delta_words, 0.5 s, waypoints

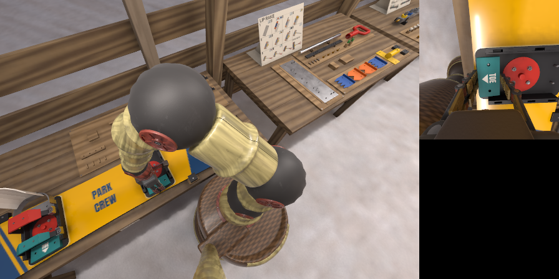R -249 809 200, 0 100 1, -53 -1 85, 55. Base. Camera 865, 0 88 48, 100 0 0

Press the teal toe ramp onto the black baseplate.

R right 2 down 21 near 1 tipaway 0 close 9 B500500500
